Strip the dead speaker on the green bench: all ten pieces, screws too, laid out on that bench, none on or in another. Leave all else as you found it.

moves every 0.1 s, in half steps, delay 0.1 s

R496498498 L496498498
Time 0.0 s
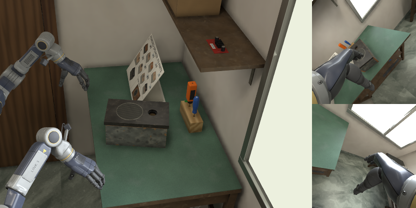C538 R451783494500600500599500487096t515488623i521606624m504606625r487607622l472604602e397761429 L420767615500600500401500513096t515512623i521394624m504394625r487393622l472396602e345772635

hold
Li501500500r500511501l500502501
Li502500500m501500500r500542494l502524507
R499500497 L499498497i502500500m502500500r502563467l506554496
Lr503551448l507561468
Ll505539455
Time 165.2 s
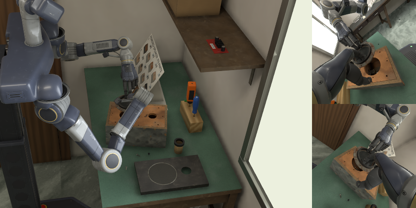C538 R488793604497599511476489596062t515510625i524586625m506586625r490540566l479539560e467780513 L479794644503599488477512597062t515491625i523414625m506414625r490460566l479461559e402766687

R498474384m499476494e464510448 L489474424m500524494e525500496
R500474385i498474496e463510452 L490474425503500500500e531498496
R498480384i498473496e460510455 L490480423m499524493e535498494
R498492381497504500500e452512458 L490494423i498526496
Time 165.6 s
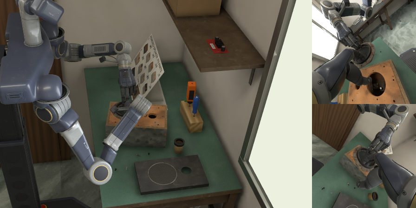C538 R486788584497599512476488596061t515510625i524586625m507586625r490540566l479539560e459783503 L477788624503599488478512597062t515491625i524414625m507414625r490460566l479461559e408767686

R497510383m499476493 L489510424m498525493
R497530388i499473495e436512463 L490530428i498527496
R499546395m499475493e436502449 L490548434
R499558401i498472495e436494443 L491560442503500500500i499527496
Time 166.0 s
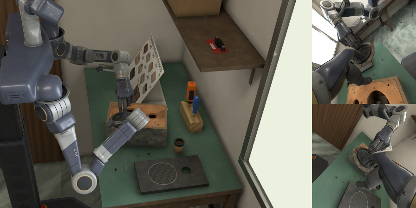C538 R484790564497599512477487596061t515510625i524586625m507585625r490540566l479539560e446787496 L475790603502599489478512597062t515491625i523414625m506414625r490460566l479461559e417769682

R501566405e433498460 L492568447m499525493
R501570405e437496468 L492570449
R499570407m498476493e442494474 L492570449i499527496m500525493
R498570405494504500500e447498484 L492572449m500525492
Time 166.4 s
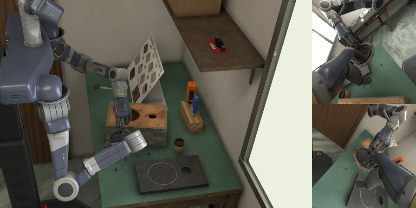C538 R483804548497599513477487596060t515510625i524585625m507585625r490540566l479539560e431787488 L474804587502599489479512597061t515491625i524415625m506415625r490460566l479461559e420775674

R499570404 L492572449i498527495
R499570404 L492572449i498527495
R498566408 L493568455
R500560421 L495562468501502499500
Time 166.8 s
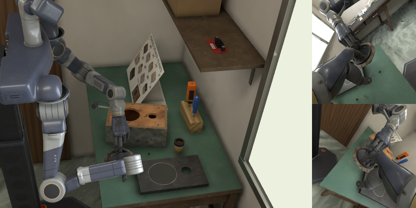C538 R482819533497599513477487596060t515510625i523584625m506585625r490540566l479539560e421788488 L473819572502599489478512597060t515491625i524416625m507416625r490460566l479461559e423782664

R500552438 L495556485
R501548455 L496550502m498524493
R502542466i499473496 L496544513504500498500
R505530472 L499534518
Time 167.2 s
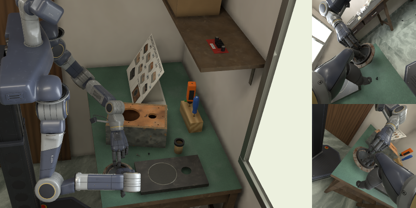C538 R481831524497599513477487596060t515510625i523584625m506585625r490540566l479539560e418788489 L472830563502599488479512597060t515491625i524416625m506416625r490460566l479461559e423785658

R505518472 L499522521m500524494
Rm500476494 Lm500524494
hold
hold
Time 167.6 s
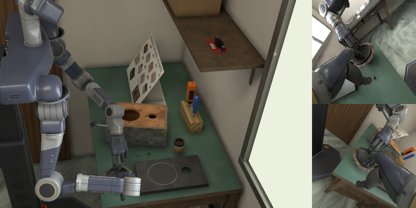C538 R481835524497599513477487596060t515510625i524584626m506584625r490540566l479539560e418789489 L472835563503599488479512597060t515491625i524416625m506416625r490460566l479461559e422786657

R502502477 L501504517m499523494
R502502480 L500504511
R501502484 L502504510i498525496
R499502486i499476495 L500504508
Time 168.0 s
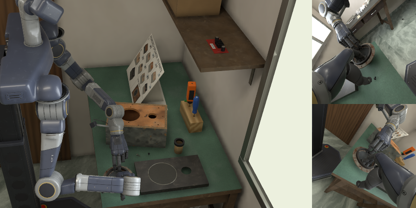C538 R481835525497599513477487597058t515510625i524582626m507582625r490540566l479539560e417789490 L473835562503599488479512597058t515491625i524418625m506418625r490460566l479461559e422786656

R498502487i499478495m499480494 L500504506m499519495
R500502489i499480496m499483495 L502504504i499519496m500516495
R500502492i499483497e498496493 L502504504i500516497m500514496
R498500493496502499500i499486497m499488496 L500504503i500513498m500510497
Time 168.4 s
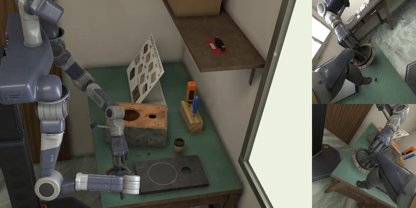C538 R481835526497599512478488597052t515510625i524576625m506576624r490540566l479539560e417790491 L473835561503599489479512597051t515491625i523424625m506424624r490460566l479461559e424786655

R498500493i499489498m499491497 L500502500i500510499m500508498
R498502496i499491498m499493498 L499502499i500507499m500505498
Ri499493499m499495499 Li500504500m500502499
R498500493i499496499m500497499 Li500501500m500499500
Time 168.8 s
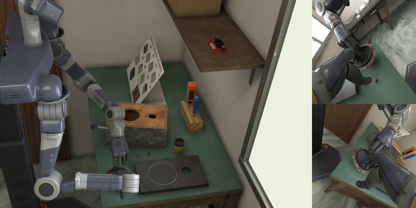C538 R481835527497599511478489597048t515510625i524573624m506573623r490540566l479539560e416790491 L474835560503599489479511597048t515491625i524428625m506428623r490460566l479461559e425786654

Ri499498500m500499500 L497502503i500498500m500496500
Ri499500500m500501500 Li500496500m500495501
Ri500502500m500503501 Li500495500m500494501
Ri500503501m500505501 Li500495501m500492502
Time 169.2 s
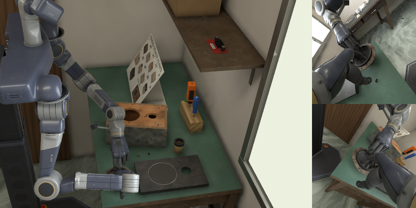C538 R481835527498599511478489597050t515510625i523574624m506575624r490540566l479539560e416790491 L474835560502599490479511597052t515491625i524424625m506423624r490460566l479461559e425786654

Ri500504501m500506501 Li500494500
Ri500505501m500506501 Li500494500
Ri500504500m500505501 Lm500498500
Ri501504500
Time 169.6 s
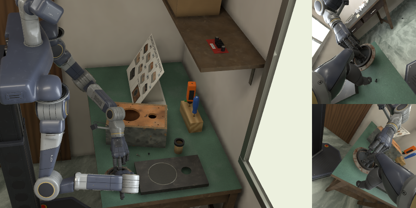C538 R481836526498599510478489597057t515510625i523580626m506582625r490540566l479539560e416789491 L474836560502599490479510597059t515491625i524417625m506417625r490460566l479461559e425786654

R499490501i501503500 L499490501t500505500i500494500m500494500
R499472501 L499470501i500494500
R502456507499500499500 L503454511500494500500e509490514
R512448517491500497500 L510448531501484501500
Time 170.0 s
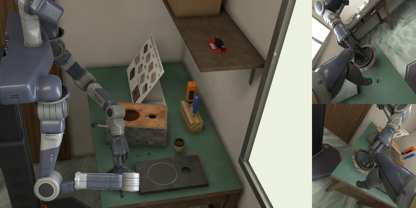C538 R481832526498599510478490597059t515509625i524584626m506584626r490540566l479539560e417789490 L474831560503599490478510597069t515495625i524411625m506411625r490460566l479461559e426785655

R521452525487500496500 L519446553501472501500
R524462525487500496500 L528444575501462501500
R516474521490500499500 L533442588503454503500
R506488511 L535440592503450503500
